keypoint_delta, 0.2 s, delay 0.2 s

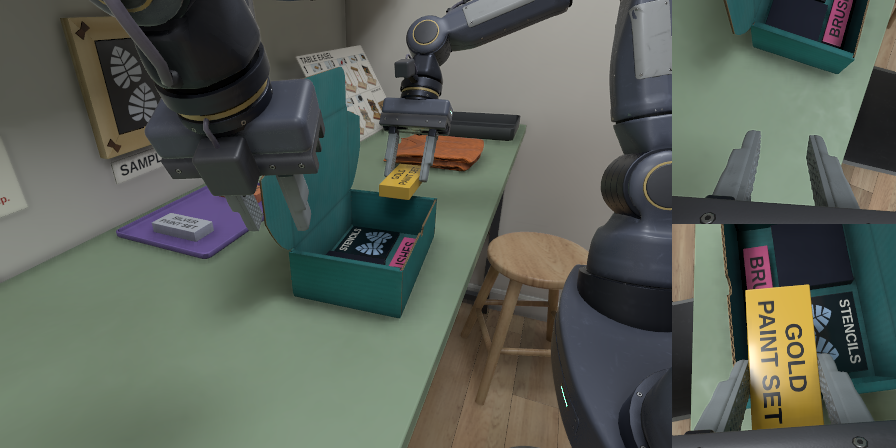R 109 245 688, -21 87 -45, -91 0 42, 49. L -59 157 345, 13 89 45, 98 -6 -17, 35. Base. Camera 371, -2 44 90, 100 4 0

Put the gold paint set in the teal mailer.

R456508431499499501505499494 L468505534507497499509493511 B500500500
